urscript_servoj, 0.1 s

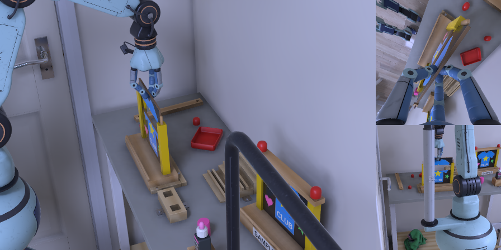R joints -8 7 104 -2 60 9, 419 58 236, -2 0 -100, 100 -1 -2, 1, tips 0 -11 146, 6 5 144, -4 5 145. Torso joints 220. Base. Camera 58 -1476 1100, 25 81 -53, 95 -32 -5
servoj([-0.1401, 0.1240, 1.8081, -0.0291, 1.0545, 0.1594])
rq_move(254)
set_thumb([0.000, -0.011, 0.146])
set_index([0.006, 0.005, 0.144])
set_middle([-0.004, 0.005, 0.145])
set_torso([0.220])
set_base([0.000, 0.000, 0.0000])

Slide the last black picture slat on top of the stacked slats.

servoj([-0.1388, 0.1508, 1.8421, -0.0300, 0.9935, 0.1601])
rq_move(214)
set_thumb([0.000, 0.013, 0.130])
set_index([-0.019, -0.011, 0.123])
set_middle([0.021, -0.012, 0.121])
